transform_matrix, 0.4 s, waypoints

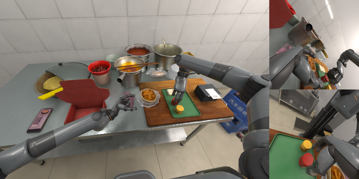R 523 -356 110, 1 1 -100, -86 51 0, 62, tips 17 8 123, 27 86 124, 6 86 124, -13 41 67. L 490 -54 141, -2 -100 1, -99 2 12, 53, tips 16 1 123, 28 -93 125, 6 -43 74, -13 -40 66. Base. Head -8 46. Camera 130 -11 628, 69 -10 -72, -14 -99 0
right matrix: -0.513 -0.858 0.006 0.523 -0.858 0.514 0.008 -0.356 -0.010 -0.001 -1.000 0.110; gripper: 0.062; thumb: 0.017 0.008 0.123; index: 0.027 0.086 0.124; middle: 0.006 0.086 0.124; ring: -0.013 0.041 0.067
left matrix: 0.121 -0.992 -0.022 0.490 0.006 0.023 -1.000 -0.054 0.993 0.121 0.009 0.141; gripper: 0.053; thumb: 0.016 0.001 0.123; index: 0.028 -0.093 0.125; middle: 0.006 -0.043 0.074; ring: -0.013 -0.040 0.066
base: 0.000 0.000 0.000
head: -0.138 0.803

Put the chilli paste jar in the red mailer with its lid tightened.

right matrix: -0.516 -0.857 0.005 0.521 -0.857 0.516 0.004 -0.358 -0.006 -0.002 -1.000 0.080; index: 0.027 0.085 0.124; middle: 0.006 0.087 0.124
left matrix: 0.123 -0.992 -0.011 0.490 0.009 0.012 -1.000 -0.055 0.992 0.123 0.010 0.141; middle: 0.006 -0.043 0.075
